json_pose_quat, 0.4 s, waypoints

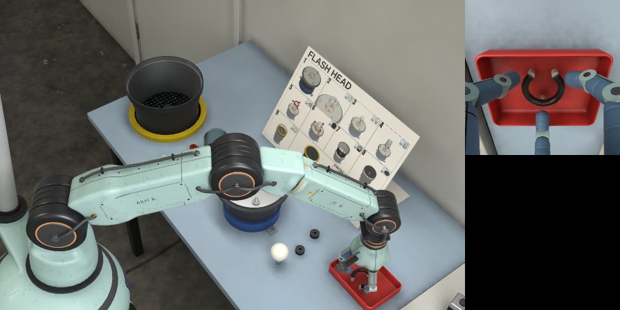R 543 -352 41, 0 0 -100, 50 87 0, 58, tips 0 -37 146, 32 19 147, -32 18 146. Base. Camera -181 -851 1408, 37 55 -75, 83 -56 0
{"arm": {"position": [0.543, -0.352, 0.041], "rotation": [0.001, -0.257, -0.966, 0.002], "gripper": 0.058, "thumb": [0.000, -0.037, 0.146], "index": [0.032, 0.019, 0.147], "middle": [-0.032, 0.018, 0.146]}, "base": [0.000, 0.000, 0.000]}

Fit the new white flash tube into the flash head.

{"arm": {"position": [0.536, -0.332, 0.111], "rotation": [0.003, -0.293, -0.956, 0.001], "gripper": 0.065, "thumb": [0.000, -0.041, 0.146], "index": [0.035, 0.021, 0.147], "middle": [-0.035, 0.020, 0.147]}}
